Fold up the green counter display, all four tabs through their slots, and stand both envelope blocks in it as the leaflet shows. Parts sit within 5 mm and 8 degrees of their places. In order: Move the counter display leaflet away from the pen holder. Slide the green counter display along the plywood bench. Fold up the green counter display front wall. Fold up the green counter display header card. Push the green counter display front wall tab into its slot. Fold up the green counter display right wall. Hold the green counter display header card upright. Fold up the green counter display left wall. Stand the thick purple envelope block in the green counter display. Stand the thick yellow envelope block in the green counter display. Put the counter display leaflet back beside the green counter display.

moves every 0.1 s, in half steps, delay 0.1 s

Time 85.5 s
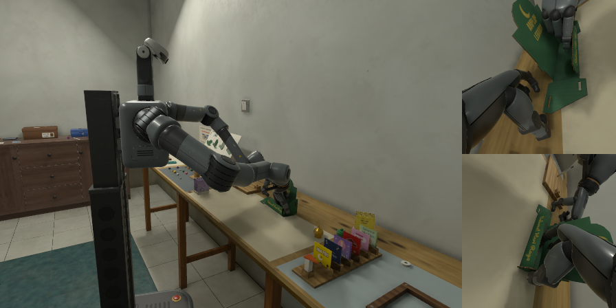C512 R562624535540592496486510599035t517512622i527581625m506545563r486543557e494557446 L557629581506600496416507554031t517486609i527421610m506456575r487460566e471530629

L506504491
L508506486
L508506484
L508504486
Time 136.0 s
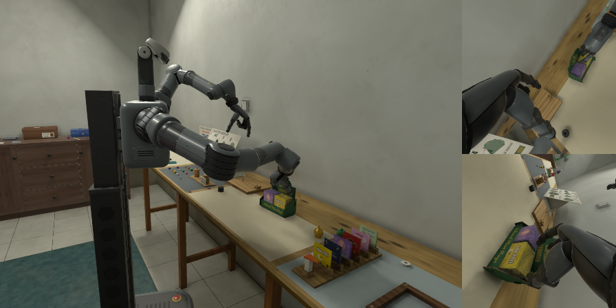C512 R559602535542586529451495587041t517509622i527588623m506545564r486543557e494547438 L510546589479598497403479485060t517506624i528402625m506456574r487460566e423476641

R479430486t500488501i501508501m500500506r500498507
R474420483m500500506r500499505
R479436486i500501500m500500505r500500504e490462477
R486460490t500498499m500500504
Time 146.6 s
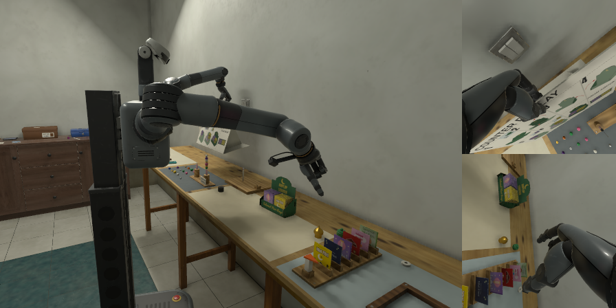C512 R571570458551586491526494596060t517494623i528598625m506544575r487541566e460507413 L486521706464591481419459457000t517462623i524448625m506448623r487448621e417491651

hold
L505498489
L510498478
L516496461500498500500
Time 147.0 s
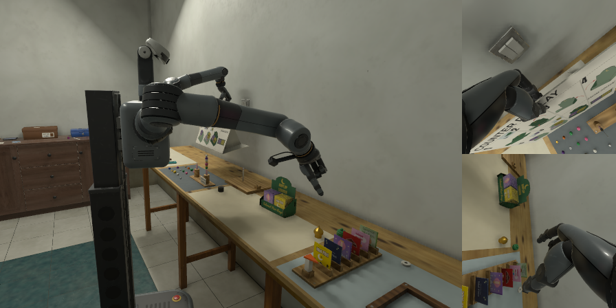C512 R571570458551586491526494596060t517494623i528598625m506544575r487541566e460507413 L486521705464591481419459457000t517462623i524448625m506448623r487448621e417491651

L524496446
L532494432
L537494421
L542494410t505474489i499516493m500506497r500503498
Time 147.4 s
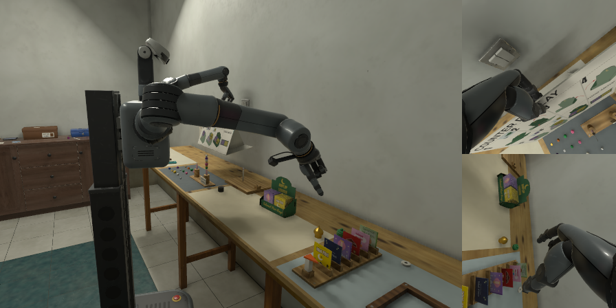C512 R571570458551586491526494596060t517494623i528598625m506544575r487541566e460507413 L491521695464591481419460457000t517462623i524448625m506448623r487448621e414492652

L543494406498498499500e502488494
L544494404e506484491
L542492403500498500500e513484491
L539494407t505474488r500501500e517484492
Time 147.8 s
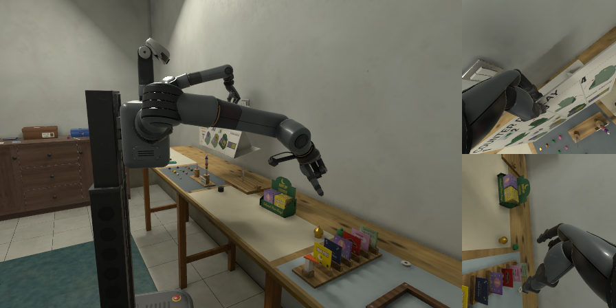C512 R571570458551586491526494596060t517494623i528598625m506544575r487541566e460508413 L501520675465591481420460456000t517462624i524448625m506448623r487449620e414490651

L538494411
L538494409498498501500
L537494406
L537494404
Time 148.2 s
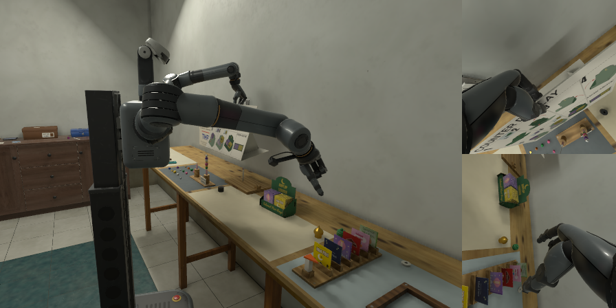C512 R571570458551586491526494596060t517494623i528598625m506544575r487541566e460507413 L509519655464591480420459455000t518462624i524448625m506448623r487448621e418486649

L536494404e530474479
L534494401500498500500e533472476
L534492401e538474475
L534496403e541476471
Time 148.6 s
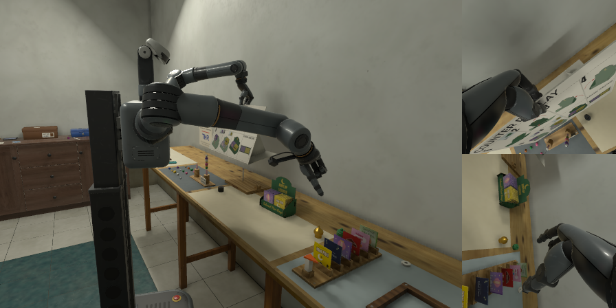C512 R571570458551586491526494596060t517494623i528598625m506544575r487541566e460507413 L517518634464591480421459454000t518462623i524448625m506448623r487448621e425481644

L534496403e542476467
L531496405r500503499e540478467
L528496408e540480465
L524498409e538482465
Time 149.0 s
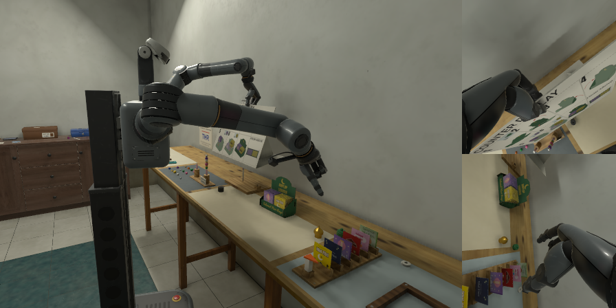C512 R571570458551586491526494596060t517494623i528598625m506544575r487541566e460507413 L524518613464591480421459454000t518462623i524448625m506448623r487448621e435476638

L521498404e537482460
L513500404e531482461
L502500405e526482463
L495502410e519484468
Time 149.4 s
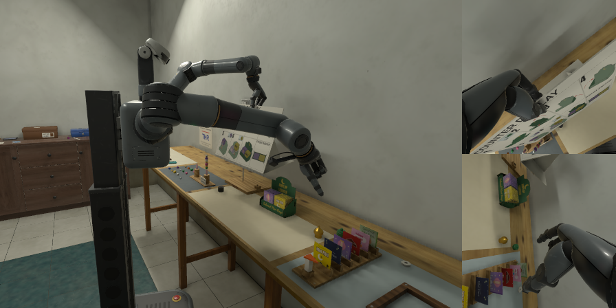C512 R571570458551586491526494596060t517494623i528598625m506544575r487541566e460508413 L529519592464591480421459454000t518462623i524448625m506448623r487449621e443472629

L487504414e516486469
L483504415e515486467
L482502412e514484464
L480506410500498500500e516486461
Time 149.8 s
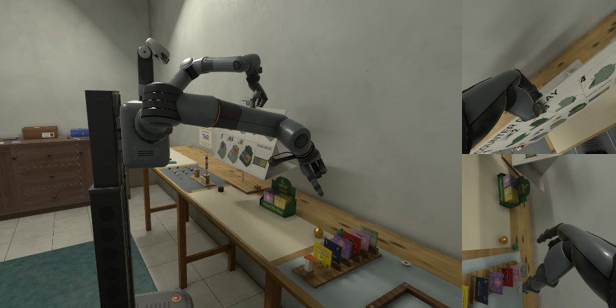C512 R571570458551586491526494596060t517494623i528598625m506544575r487541566e460507413 L527520573465591480421459454000t518462623i524448625m506448623r487449621e447469622

L480510410e516488461
L479516414e515488460
L476522419e514490462
L472528424e513492466
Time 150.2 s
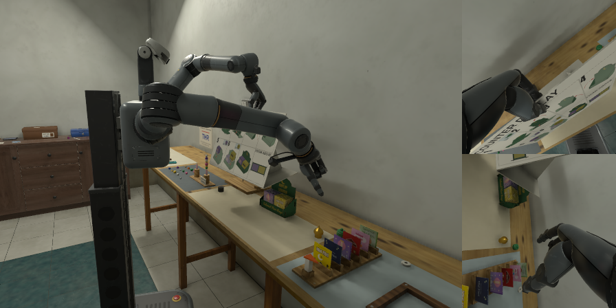C512 R571570458551586491526494596060t517494623i528598625m506544575r487541566e460507413 L523522554465591480421460453000t518462623i524448625m506448623r487449621e451466613

L473532431e513494466
L473536437e513496466
L478536443e512498470
L482540452t503474488m500506496e513502473
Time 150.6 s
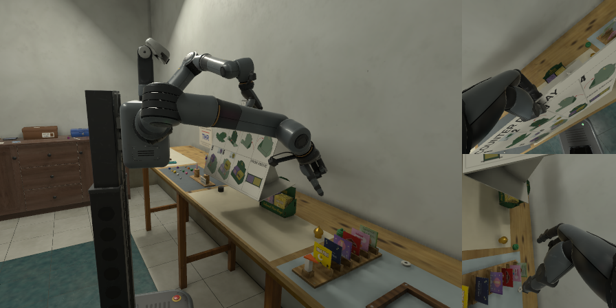C512 R571570458551586491526494596060t517494623i528598625m506544575r487541566e460507413 L517530538465591480421459453000t518462623i524448625m506448623r487449621e454464605

L485544463e514504477
L490550475e515506483
L495552486e516508488
L499554496e515512491
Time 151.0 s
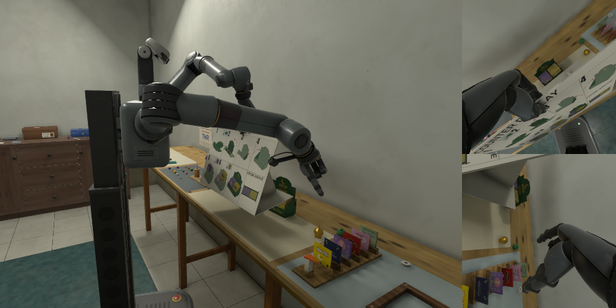C512 R571570457551586491526494596060t517494623i528598625m506544575r487541566e460507413 L514540529465591480421459453000t517462623i524448625m506448623r487449621e457465600

L501550498e514512493
L501544498e512510493
L501536498
L501524498
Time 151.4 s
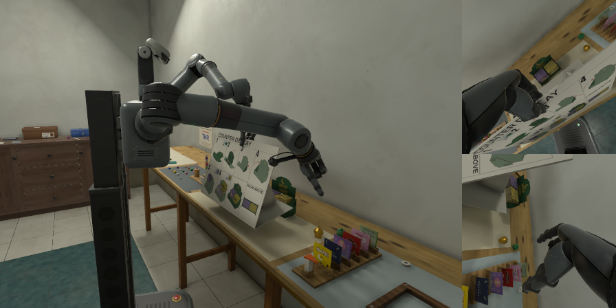C512 R571570458551586491526494596060t517494623i528598625m506544575r487541566e460507413 L514551528465591479422459453000t517462623i524448625m506448623r487449621e460467598

L500514500
L499506502
hold
hold
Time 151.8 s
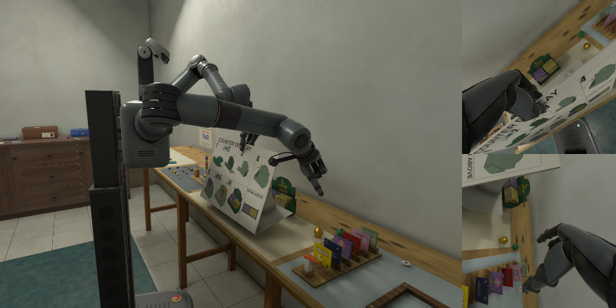C512 R571570458551586491526494596060t517494623i528598625m506544575r487541566e460507413 L514555528465591479421459453000t517462623i524448625m506448623r487449621e461468597

hold
hold
L500502500
L502510501
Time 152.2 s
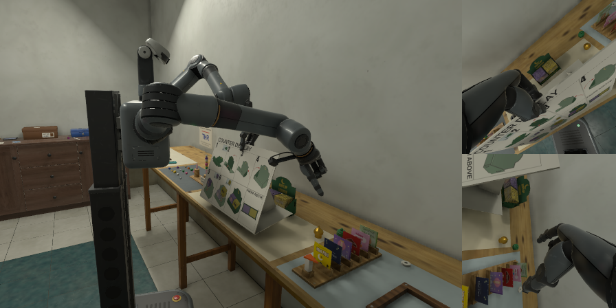C512 R571570458551586491526494596060t517494623i528598625m506544575r487541566e460507413 L514555528465591479421459453000t517462623i524448625m506448623r487449621e461468597

L504522501
L508528502
L510530503500502500500
L513528507
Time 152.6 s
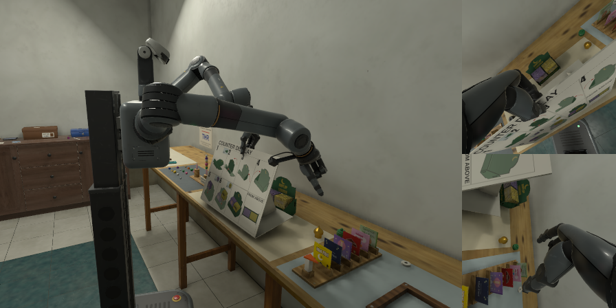C512 R571570458551586491526494596060t517494623i528598625m506544575r487541566e460507413 L515560528465591479421459453000t517462623i524448625m506448623r487449621e463470597

L517522513
L523516516
L526516519
L527516522e508510502
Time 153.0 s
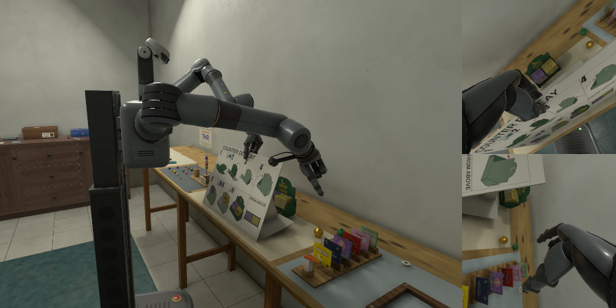C512 R571570458551586491526494596060t517494623i528598625m506544575r487541566e460507413 L519565531465591480421459454000t517462623i524448625m506448623r487449621e466473597

L527516522
L524512519
L519508515
L512504509
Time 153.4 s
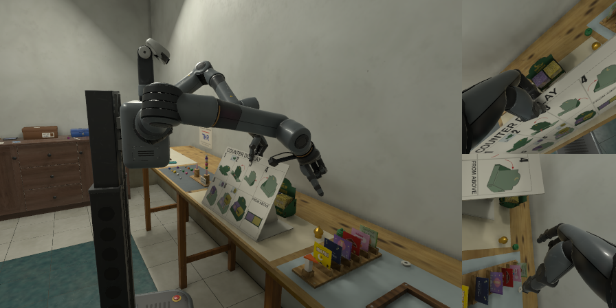C512 R571570458551586491526494596060t517494623i528598625m506544575r487541566e460508413 L525568535464591480421459454000t517461623i524448625m506448623r487448621e468476598

hold
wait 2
L499502502t502487495i499508497m500504498r500502499
Lt501500500i500501500m500501500r500501500
Lt500501500i500499500m500499500r500499500
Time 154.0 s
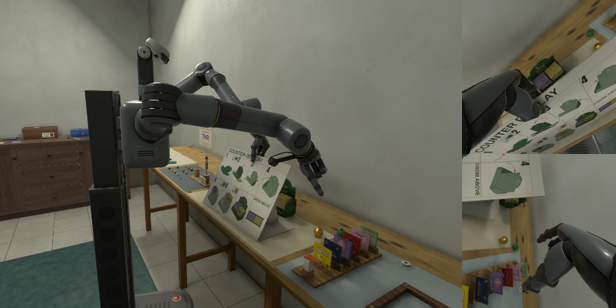C512 R571570458551586491526494596060t517494623i528598625m506544575r487541566e460508413 L526569536465591480421459454000t517463623i524447626m506447623r487448621e468476599

Lt500501500i500498500m500498500r500498500
Lt500501500i500497500m500497500r500497500
Lt500501499i500497499m500497500r500496500
Lt500507500i501484500m500491501r499489500
Lt500514499i502481498m500487501r499485500
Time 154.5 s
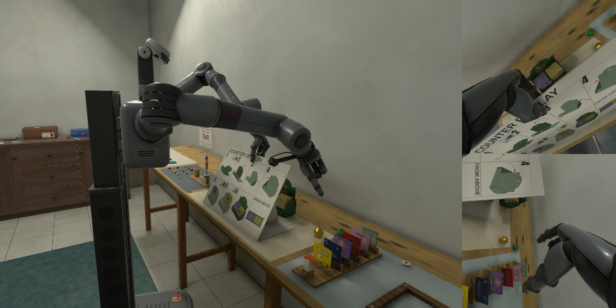C512 R571570458551586491526494596060t517494623i528598625m506544575r487541566e460508413 L526569536464591480421459454003t517465624i524447626m506445623r487445621e468477598

Lt500517500i502482499m500485501r498482500
Lt500511500i501489500m500487501
hold
Li500498500
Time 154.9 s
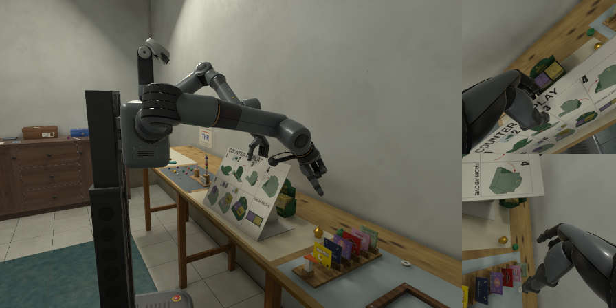C512 R571570458551586491526494596060t517494623i528598625m506544575r487541566e460508413 L526569536465591480421459454037t517481623i526427624m506428624r485426621e468477598

Lm500499500
hold
Lt500499500
hold
L502494501t500501500i500498500m500498500r500498500
L505486503
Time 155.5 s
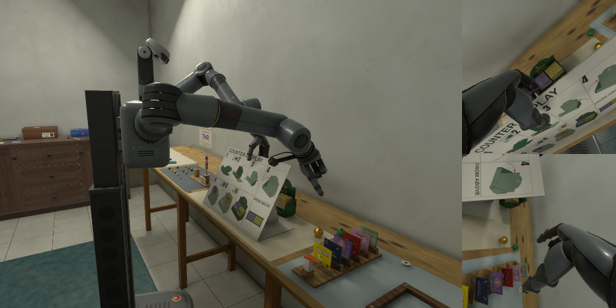C512 R571570458551586491526494596060t517494623i528598625m506544575r487541566e460508413 L526569536465591480421459454040t517482624i526425624m506425625r485424621e468476598

L511472507
L518454511t500501500
L516444519t500506500i500495500m500495500r500495500
L507444529t500509500i501492500m500492500r499492500e478482519
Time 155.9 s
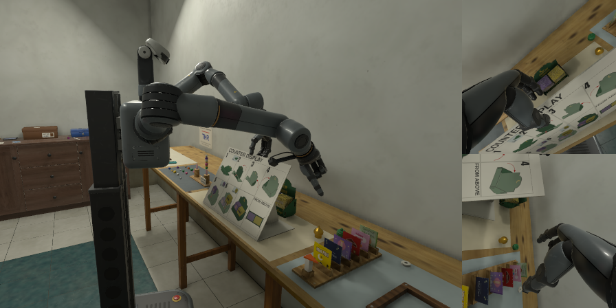C512 R571570458551586491526494596060t517494623i528598625m506544575r487541566e460508413 L529561538465591480421459454043t517483624i526423624m506423625r485423621e467476600

L490450545e468476535
L471458565e455474554
L457464578e443478568
L449466584e436482572
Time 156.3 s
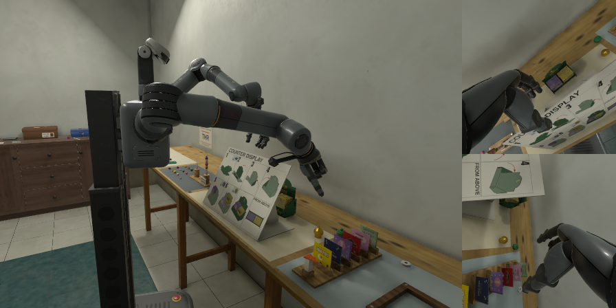C512 R571570457551586491526494596060t517494623i528598625m506544575r487541566e460507413 L526551549465591480421459454059t517491624i527415624m506415625r484415621e460471608

L454472573e442490563
L468482550e458496541
L485492527e478498521
R501500496 L496498507
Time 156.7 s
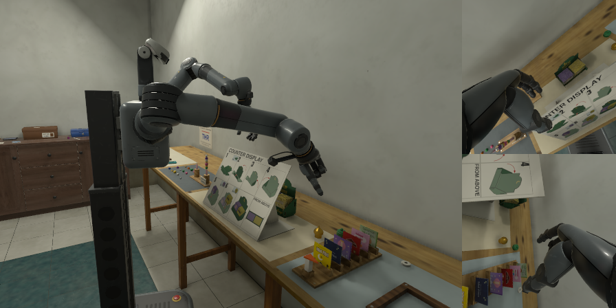C512 R571570458551586491526494596060t517494623i528598625m506544575r487541566e460508413 L517546563465591479421459454060t517492624i527415624m506415625r484415621e448469621

L500500500
hold
hold
R499500502
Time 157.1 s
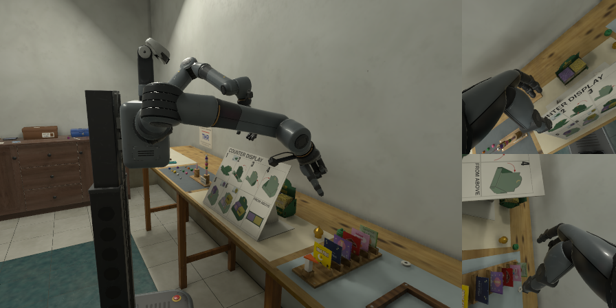C512 R571570457551586491526494596060t517494623i528598625m506544575r487541566e460507413 L517546563465591480421459454060t517492624i527415624m506415625r484415621e447468621

hold
hold
hold
hold
hold
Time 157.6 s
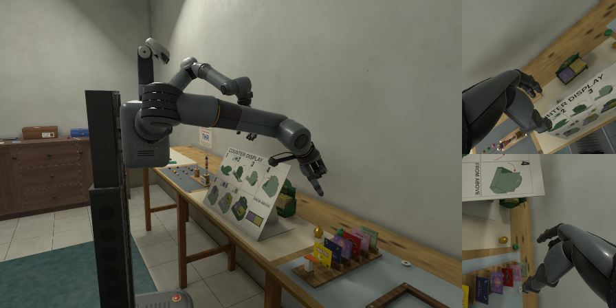C512 R571570457551586491526494596060t517494623i528598625m506544575r487541566e460507413 L517546563465591480421459454060t517492624i527415624m506415625r484415621e448468621

hold
hold
hold
hold
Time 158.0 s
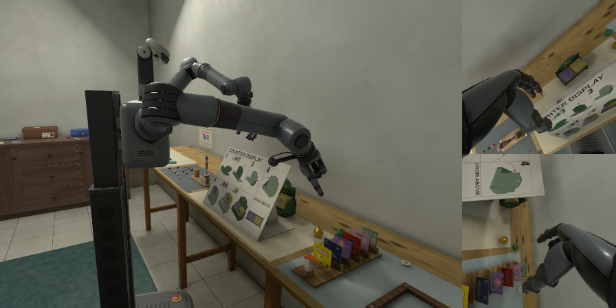C512 R571570458551586491526494596060t517494623i528598625m506544575r487541566e460507413 L517546563465591480421459454060t517492624i527415624m506415625r484415621e448468621

hold
hold
hold
hold
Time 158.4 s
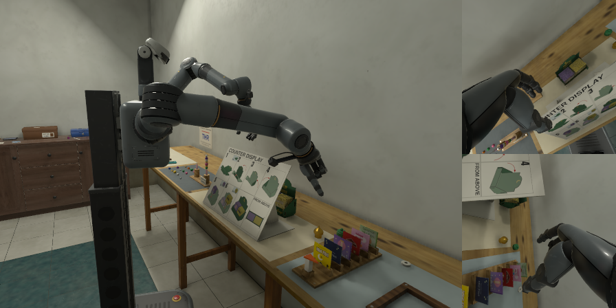C512 R571570457551586491526494596060t517494623i528598625m506544575r487541566e460507413 L517546563465591480421459454060t517492624i527415624m506415625r484415621e448468621

done
